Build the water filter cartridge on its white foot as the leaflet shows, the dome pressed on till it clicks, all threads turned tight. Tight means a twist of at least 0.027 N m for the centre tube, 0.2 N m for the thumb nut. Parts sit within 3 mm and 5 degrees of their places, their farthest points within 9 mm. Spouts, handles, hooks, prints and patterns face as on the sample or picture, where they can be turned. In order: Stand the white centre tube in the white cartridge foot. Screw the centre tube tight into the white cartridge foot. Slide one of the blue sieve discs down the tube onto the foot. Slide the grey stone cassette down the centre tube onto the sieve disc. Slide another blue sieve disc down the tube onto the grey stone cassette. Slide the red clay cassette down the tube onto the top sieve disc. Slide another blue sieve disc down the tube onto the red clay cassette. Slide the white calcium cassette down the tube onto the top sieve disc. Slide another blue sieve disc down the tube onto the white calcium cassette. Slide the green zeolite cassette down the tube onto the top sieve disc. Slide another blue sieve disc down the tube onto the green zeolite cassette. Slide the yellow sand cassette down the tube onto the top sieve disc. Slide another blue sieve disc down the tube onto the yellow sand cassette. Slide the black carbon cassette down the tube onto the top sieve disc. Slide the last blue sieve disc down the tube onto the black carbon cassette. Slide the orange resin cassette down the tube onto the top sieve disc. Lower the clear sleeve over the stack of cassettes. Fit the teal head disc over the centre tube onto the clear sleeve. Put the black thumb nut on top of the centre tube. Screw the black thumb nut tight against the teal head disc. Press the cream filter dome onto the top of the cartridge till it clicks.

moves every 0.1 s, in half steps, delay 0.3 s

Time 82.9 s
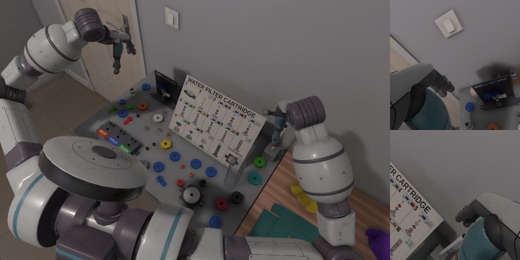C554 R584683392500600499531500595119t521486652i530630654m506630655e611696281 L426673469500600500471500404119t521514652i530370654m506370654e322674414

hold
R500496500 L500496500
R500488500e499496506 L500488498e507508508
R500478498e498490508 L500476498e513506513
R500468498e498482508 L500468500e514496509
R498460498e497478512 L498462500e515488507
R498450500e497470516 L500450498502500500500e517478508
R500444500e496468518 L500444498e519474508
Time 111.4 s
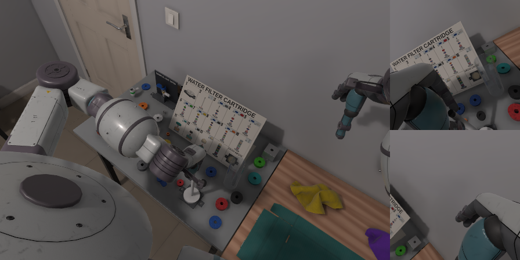C554 R604625362501600499531500595119t521486652i530630654m506630655e625647259 L505703353501600498462498408008t522462653i524422655m509446593e399640394

hold
L500500500500502502500t499499500i500501500
L500502500500508502500t499497500i500504500
L500502500500524500500
L498500500500558500500t500497500i500504500e425478498
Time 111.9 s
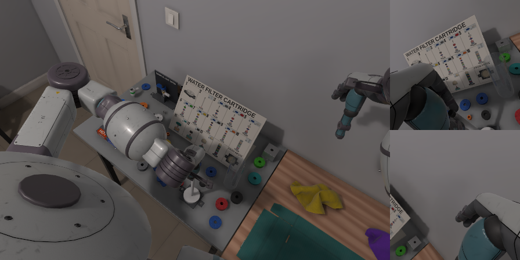C554 R604624362501600500531500595119t521486652i530630654m506630655e625647259 L505702353500600499471500404008t522462653i524422655m509446593e403641395

L498500502500588500500t500497500i501505500
L497498503498600498500t500497500e379470482
L500498502498598498500t500497500
L502498502498588498500t500497501i500500499e418470482
L502500500497580497500t500501500i500503499
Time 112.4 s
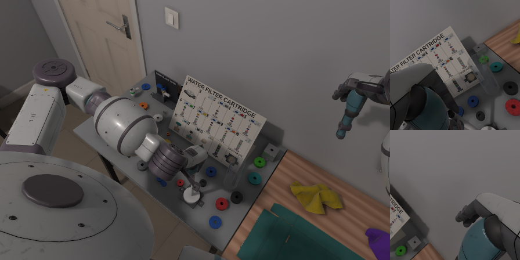C554 R604625362500600500531500595119t521486652i530630654m506630655e625647259 L505703353498600500437499422002t521458653i524426655m509446593e391637394

L502500500497576497500t500497499i501507498m500500499e468460489
L500500500496568499500t501492497i502512497m500500496e491436494
L500498502496560499500t501488496i502513496e509412496
L502498502498556500500m500500496e523420497
L502498502498554500500m500500496
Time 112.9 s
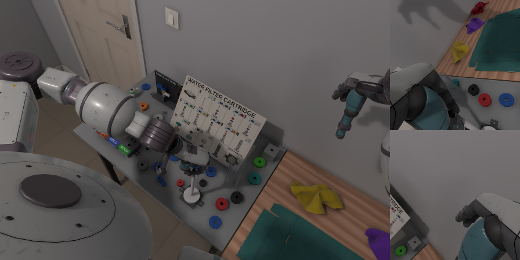C554 R604625362500600500531500595119t521486652i530630654m506630655e625647258 L505703353498600501400498491000t521457653i524428655m509446593e374628390

L502498502498558500500m500500496
L502498502498560500500m500500496e516540510
L502498502498562500500m500500496
L502498500500568500500e538548512
L502498500500582502500m500500496
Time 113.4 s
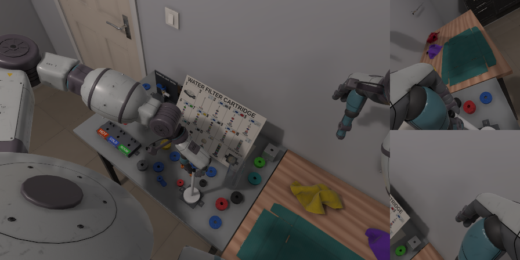C554 R604624361500600500531500595119t521486652i530630654m506630655e625647259 L505703353499600501410498543000t521456653i524429655m509446586e378617390

L504498501500592502500e581540516
L504498501500602502500
L502498498500606502500m500499498e608516509
L502498498500608502500e616504505
L504498499502610502500
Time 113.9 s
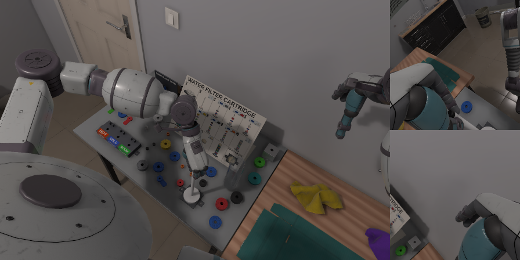C554 R604624362501600500531500595119t521486652i530630654m506630655e625647259 L505703353500600501457499590000t522456653i524429655m509446581e389630394

L502498498502610502500e611494496
L502498498502608502500e603482490
L503498497502608502500
L503498497503596503500e574482488
L503498497503558503500
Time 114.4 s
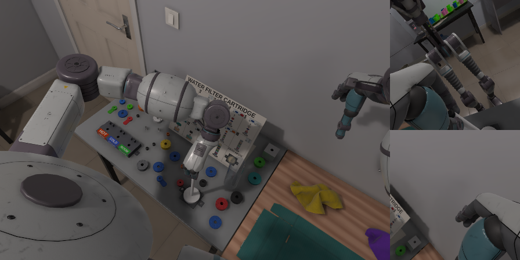C554 R604625362501600499531500595119t521486652i530630654m506630655e625647259 L505703353502600500551499586000t522456653i524429655m509445579e416632395

L502498498
hold
hold
L501498496500498500500t500493498i501507498e502486498
L501498496500496500500t500498500i500502500e502476498
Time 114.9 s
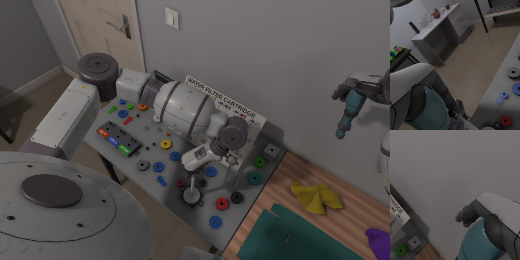C554 R604625362501600500531500595119t521486652i530630654m506630655e625647259 L505703353500600500592499539000t522456653i524429655m509445579e430629392

L502498498500490500500t500501500i500499500e498472500
L500498498500478500500e492478500
L502498498500446498500i500499499e468492505
L502500500500414498500t500501500i500499500
L500502502498398500500t500504500i500496500
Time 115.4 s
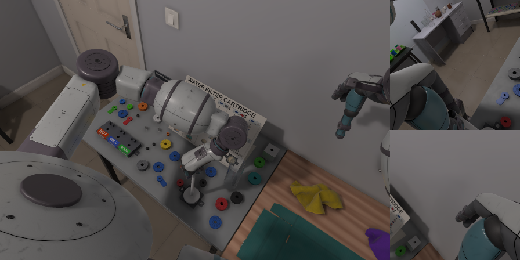C554 R604625362500600499531500595119t521486652i530630654m506630655e625647259 L505703353500600501591500542001t522457653i524428655m509445579e430626392

L499500504498396500500i499496500
L499498504498396498500i499496500m500500502e396514506
L498498502498396498500m500501506e393500501
L498498500498394498500t499500500m500501505
L498502500498396498500t499500500m500501509e391484492
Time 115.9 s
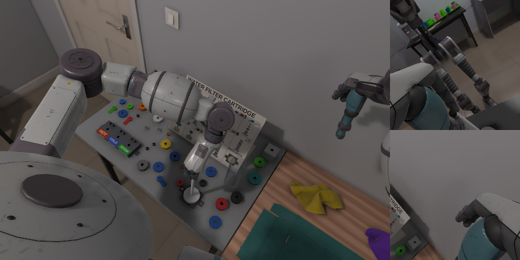C554 R604625362500600500531500595119t521486652i530630654m506630655e625647258 L506703353499600502540498592006t522461653i524424655m509445579e415628394

L500500502498400498500
L500498502499404496500m500499505e416452484
L498498500499416496500m500500503
L498496500499430496500t500501500m500500503
L498500500500440498500m500500503e481434484
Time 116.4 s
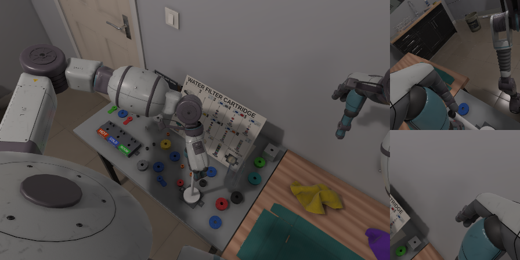C554 R604624362500600500531500595119t521486652i530630654m506630655e625648259 L505703353498600502450497587008t521462653i523422655m509446588e390624393

L500500500500444498500
L500500500500448498500e508416481
L498500498500452498500
L498498498500456500500e506468491
L497502497500456500500
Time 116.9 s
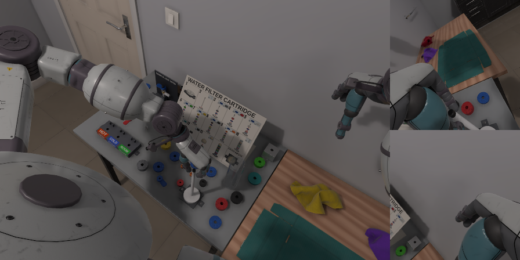C554 R604624362500600500531500595119t521486652i530630654m506630655e625647259 L505703353498600501408498539009t521463653i523422655m509446593e381607389

L498500502502450500500
L498500502502440500500e491554512
L500500500500432498500
L500500500500422498500e530550515
L500500500502410500500
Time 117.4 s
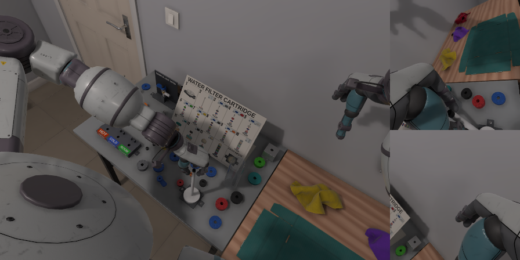C554 R604625362500600500531500595119t521486652i530630654m506630655e625647259 L505703353498600500400498497009t521463653i523422655m509446593e380603388

L502500498502402500500e594528521
L501502496502398502500
L500500498503396503500e634522513
L500502498503396503500e638526506
L500500498503418505500
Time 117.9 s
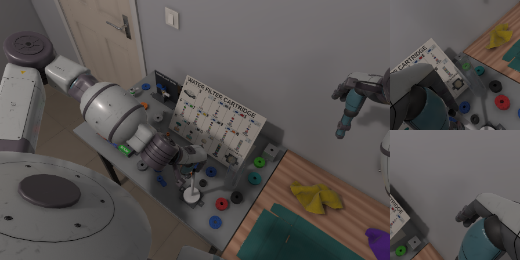C554 R604624362501600499531500595119t521486652i530630654m506630655e625647259 L505703353500600498429499429009t521463653i523422655m509446593e390615392

L498500498501458504500
hold
hold
hold
hold
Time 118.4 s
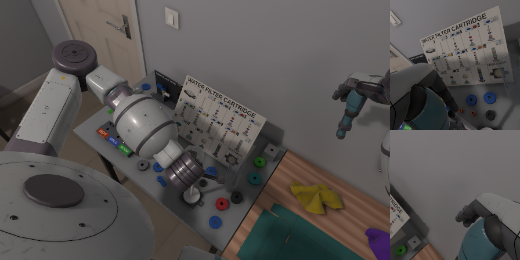C554 R605625362500600499531500595119t521486652i530630654m506630655e625647259 L505703353501600499496499400009t521463653i523422655m509446593e415621394

L502502498500508502500t500499500i500502500
L502504500500522502500t500495500i501505500
L500502502500554500500i501505500e441478499
L498500502500586500500t500496500i501505500e398468498
L498498502498604498500t500496500i500505500e373470491
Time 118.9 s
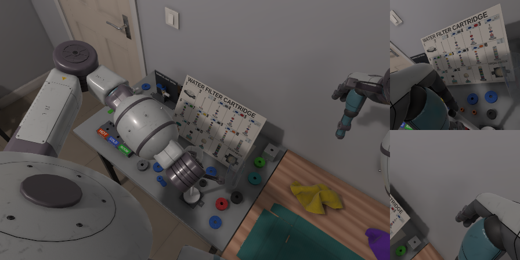C554 R604625362500600500531500595119t521486652i530630654m506630655e625647259 L505703353500600499494499400009t521463653i523422655m509446593e416621394

L498500500498606498500t500496500i500505500
L500498500498602498500t500499500i500501499e385480483
L500500500497598497500t500494498i501509497m500500499
L500500502496584499500t501488496i503517494m500501496e441462481
L500498502497570497500t502482493i504522492
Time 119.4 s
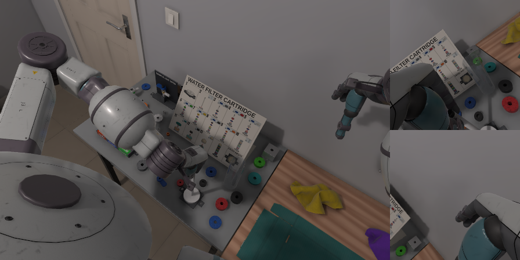C554 R604625362500600500531500595119t521486652i530630654m506630655e625647258 L505703353498600500429499430000t522457653i524427656m509446593e393614393

L500498500497560497500m500500496e493442484
L500498500496556499500t501482494m500500496
L500498500498552500500m500500496e537420481
L502498502498546500500m500500496
L502498502498542500500t503482494m500500496e501512504
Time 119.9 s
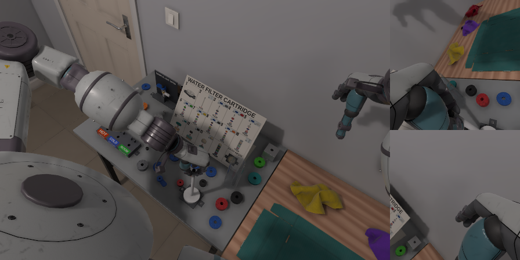C554 R604625362500600500531500595119t521486652i530630654m506630655e625647259 L505704353498600501400498495000t522456652i525429655m509446589e381604388

L502498502498540500500e475574519
L500498502498542500500m500500496
L500498500498552500500
L502498500500560500500
L502498500500566502500m500498498
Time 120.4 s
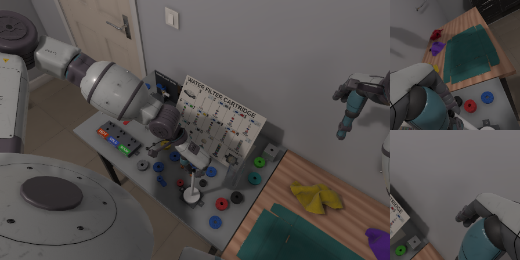C554 R604625361500600500531500595119t521486652i530630654m506630655e625647258 L505704353499600501407498536000t521456653i525430655m509446583e383600388

L502498500500580502500e550562517
L502498500498594502500
L504498499498604502500e595540515
L504498499500608502500e610522510
L502498498500608502500e614508504
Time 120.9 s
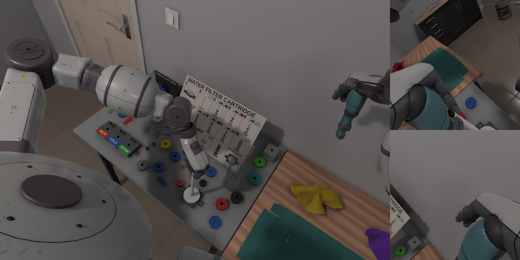C554 R604624362501600500531500595119t521486652i530630654m506630655e625647259 L505704353499600502441498581000t521456653i525429655m509445579e387620393

L502498498502608502500
L503498497502608502500e610486493
L502498498502608502500e607466487
L503498497502608502500e596466484
L503498497502606502500
